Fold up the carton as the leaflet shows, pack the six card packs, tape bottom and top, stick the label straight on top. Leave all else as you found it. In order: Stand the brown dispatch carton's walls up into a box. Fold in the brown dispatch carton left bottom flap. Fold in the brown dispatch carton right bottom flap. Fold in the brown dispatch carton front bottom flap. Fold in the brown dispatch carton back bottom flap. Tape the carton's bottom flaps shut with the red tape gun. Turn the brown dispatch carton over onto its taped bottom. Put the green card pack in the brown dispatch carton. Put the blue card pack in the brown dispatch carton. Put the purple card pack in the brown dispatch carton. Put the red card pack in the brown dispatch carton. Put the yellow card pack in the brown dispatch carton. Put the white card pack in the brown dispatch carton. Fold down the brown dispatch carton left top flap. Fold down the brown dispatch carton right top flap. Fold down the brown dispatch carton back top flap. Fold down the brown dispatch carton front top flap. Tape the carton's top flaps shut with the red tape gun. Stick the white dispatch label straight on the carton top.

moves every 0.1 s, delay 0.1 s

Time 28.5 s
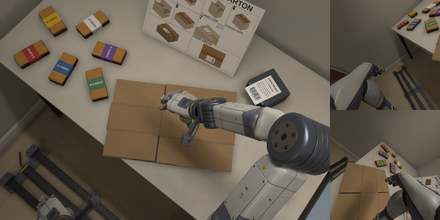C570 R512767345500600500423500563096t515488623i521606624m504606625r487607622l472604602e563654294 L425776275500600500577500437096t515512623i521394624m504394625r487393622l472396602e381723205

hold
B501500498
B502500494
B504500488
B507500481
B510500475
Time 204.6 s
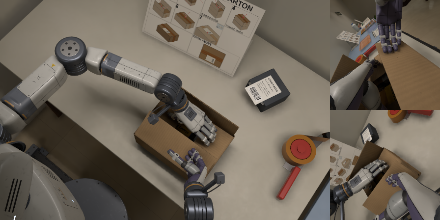C570 R516773318448524582558580514096t515488623i521607623m507605625r488605622l472604602e519744192 L523798343500600500422500562096t515536606i521371606m503369607r487369604l470377586e430750392

R513512511485517527500 L499497500
R513514511485518524500m497507498r499503499 L499482500m502502502e498487502
R511514509487516520500m496507498 L499465501t501493507i500510509m501512510r500511509l502511510e499478502
R507512506490512515500 L500453501t500488510i500512511m500512510r500512510l502512511
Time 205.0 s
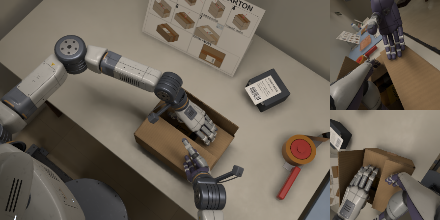C570 R522777323460524589526596486096t515488623i521606624m507605626r487607622l472604602e524743201 L523793343500600500422500562096t516535607i521371607m505371609r487370605l470378587e430748392

R504509503493508510500m495507498 L499447501m499512509r500512509l501512510
R501507502 L499445503t499491505i500512508m499512508r500512508l500511507
Rm495509498 L495452512500493500500i500513508m500512507r500512507e493471503
R498506500m494510498 L490467525500480500500t500496502i500513507m500512505r500512505l499505503
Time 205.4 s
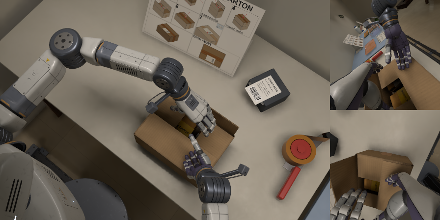C570 R524778324466526590514596477096t515488623i521606624m506603626r487607621l472604602e526743205 L522771345500600500421500562096t515523617i521386620m504387622r487386618l473398604e431738392

L484480536500469500500t500496502i500514504m500512502r500512503l499502501
Rm494511497 L482487542500465500500t500494504i500509502m500509501r500510501
Rr501502499 L485490535500471500500t500493504i500504500m500505500
Rm495512497 L493495518500485500500t500492504i500501500m500502500
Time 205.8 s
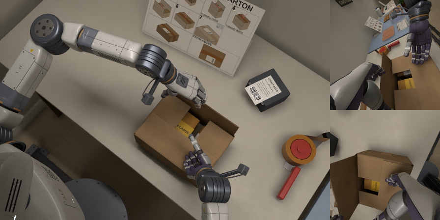C570 R524778324466527590514596477096t515488623i521606624m504604626r487607621l472604602e526743205 L516762360500600500403500523096t515517621i521402626m504401625r487401622l472402606e420728398

L499499505t500493502m500500499l500498499
Rm496513496 Lt500494502i500504501m500502500l500499500
Rr501501500 L501501500500500500500i500501500m500501500l500495498
Rm496514496 Lt500496501l500501501
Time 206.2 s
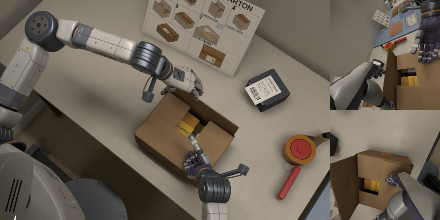C570 R524778324466526590514596477096t515488623i521606624m503604626r487607621l472604602e526743205 L515761362500600500401500515090t515508624i521404626m504403625r487402621l472400605e416726399

Lt500492502i500502500m500502500
Rr500501500 Lt500499500i500499500m500499500
Rm497514496 Lt500497500i500502500m500501500
Rm497515495 Lt500502499i500498500m500499500
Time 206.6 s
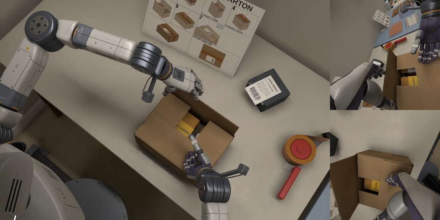C570 R524778324466526590514596477096t515488623i521606624m503604626r488607621l472604602e526743205 L515762362500600500401500515084t515503625i521404626m504404625r487402621l472402605e416726399

L501501501t500499500i500501500m500501500
Lt500501499i500498500m500499500
Rm497515495 L501501500
Rm497516495r499500500
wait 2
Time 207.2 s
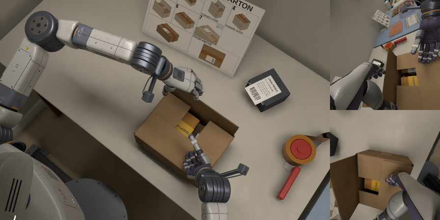C570 R524778324466526590514596477096t515488623i521606624m504605626r487608622l472604602e526743205 L515762362500600500401500515086t515503624i521403626m504403625r487402621l472402605e417726399

Rm497516495r500499500
hold
Rm497517495
hold
L502503502
L504505505
L505508505
L504509504
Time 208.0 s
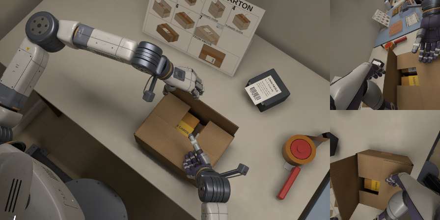C570 R524778324466526590514596477096t515488623i521606624m504606626r487607622l472604602e526743205 L516763363500600500401500515086t515504624i521403626m504403625r487402621l472402605e417727399

L501510501e501501500
Rm498517494 L499510499
L498508497
L497507495
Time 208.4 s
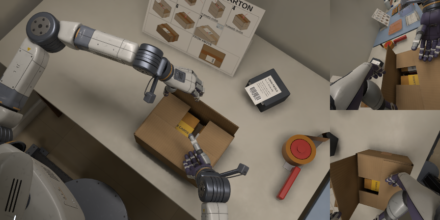C570 R524778324466526590514596477096t515488623i521606624m504606626r487607622l472604602e526743205 L516767363500600500401500515086t515504624i521403626m504403625r487402621l472402605e417728400

L495505492
L493506489
L490507486500501501500
L488509483m501501501
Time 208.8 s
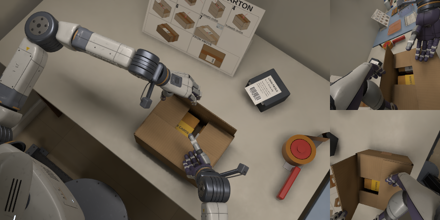C570 R524778324466526590514596477096t515488623i521606624m504606626r487607622l472604602e526743205 L513768360501600500401501515087t515504624i521403626m503402625r487402621l472402605e416728400

L486513481
Rm497516494 L485516479499502502500m503503501e496501502
L485520479m503504501
L486524480500503502500m503505501
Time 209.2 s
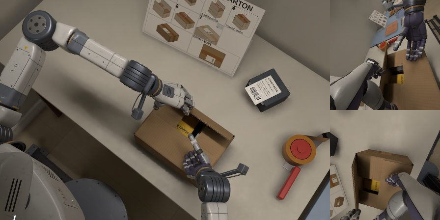C570 R524778324466526590514596477096t515488623i521606624m504606625r487607622l472604602e526743205 L507772353501600500401501516087t515504624i521403626m502400625r487402621l472402605e413729402

L487528483500503502500m503505501
L490530486500504501500m503505501
Rm496517495 L493530490m503506501
L495528493499503502500
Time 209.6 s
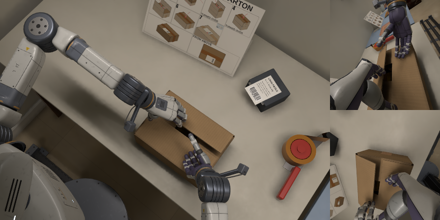C570 R524778324466526590514596477096t515488623i521606624m504606625r487607622l472604602e526743205 L502783346502600501402501520087t515504624i521403626m504401625r487402621l472402605e412733403

L497526496499503502500
L498523498500503501500m502505500e501509500
L499517500500502501500
hold
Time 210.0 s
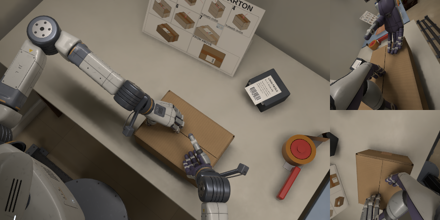C570 R524778324466526590514596477096t515488623i521606624m504606626r487607622l472604602e526743205 L501791345502600500403501523085t515504624i521403626m506404625r487402621l472402605e412738403

L500507500500501502500m500503500
Lm500503501
hold
Rm497515494 Lm500502501
hold
Rm497515495 Lm500501501
